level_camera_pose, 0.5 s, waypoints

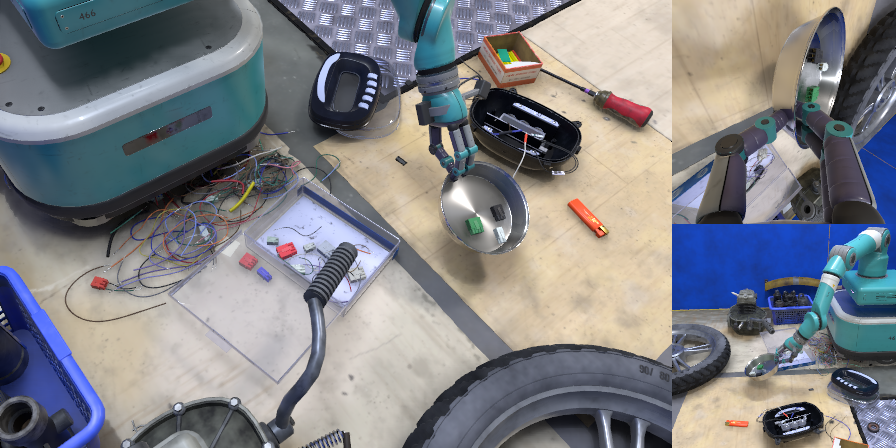R 222 635 541, 30 80 -52, 48 -60 -64, 0, tips 0 -4 120, 10 7 124, -10 7 124. Camera 760, 5 83 56, 100 -6 0
R556659385530580448548440436000t500500500i500500500m500500500

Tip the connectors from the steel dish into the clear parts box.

R527649384501590457560465428000t500522485i500476485m500477486
